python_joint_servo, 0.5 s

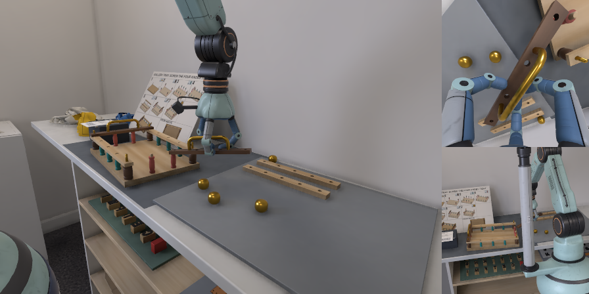R joints -8 25 108 -2 38 -17, 456 67 83, 1 0 -100, 89 46 1, 22, tips 0 -23 132, 12 10 130, -14 11 130. Torso joints 280. Base. Camera 33 -362 284, 69 66 -30, 70 -71 3
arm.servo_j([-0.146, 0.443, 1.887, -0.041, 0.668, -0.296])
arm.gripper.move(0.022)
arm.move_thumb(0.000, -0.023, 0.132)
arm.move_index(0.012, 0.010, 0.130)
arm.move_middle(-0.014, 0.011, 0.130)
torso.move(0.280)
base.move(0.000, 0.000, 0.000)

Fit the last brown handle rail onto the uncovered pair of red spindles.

arm.servo_j([-0.375, 0.380, 1.955, -0.067, 0.676, -0.833])
arm.gripper.move(0.007)
arm.move_thumb(0.000, -0.018, 0.129)
arm.move_index(0.013, 0.007, 0.128)
arm.move_middle(-0.012, 0.008, 0.129)
